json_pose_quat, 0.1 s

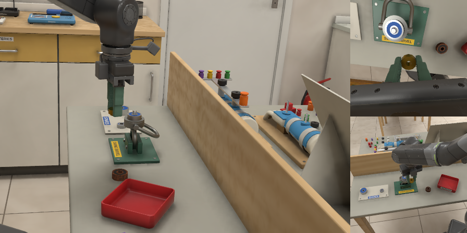R 444 -158 125, 0 0 -100, -68 -73 0, 28. Camera -522 -662 493, 89 32 -33, 36 -93 7
{"arm": {"position": [0.444, -0.158, 0.125], "rotation": [0.001, -0.930, 0.367, 0.000], "gripper": 0.028}}

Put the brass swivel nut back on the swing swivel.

{"arm": {"position": [0.483, -0.174, 0.143], "rotation": [0.001, -0.955, 0.295, 0.001], "gripper": 0.001}}
